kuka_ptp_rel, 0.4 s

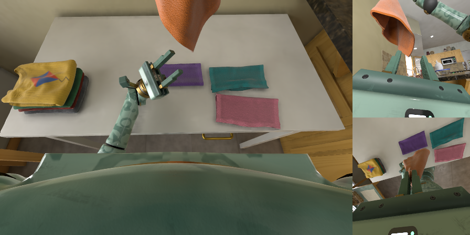R joints 151 -2 -111 39 -94 141 -6, 494 -26 1340, 8 10 -99, -8 -99 -10, 6. L joints 13 1 -17 94 162 -82 -104, 416 8 1005, 7 -69 72, -87 -39 -29, 47. Torso joints 283. Base. Head 0 69. Camera 145 1 1292, 36 0 -93, 0 -100 0

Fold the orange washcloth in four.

R: PTP_REL {A1 0.02, A2 -0.20, A3 -0.13, A4 -0.32, A5 -0.05, A6 0.20, A7 -0.26}
R: GRIP(4.6)
L: PTP_REL {A1 -1.63, A2 -5.02, A3 -1.58, A4 1.36, A5 -4.08, A6 8.11, A7 -4.31}
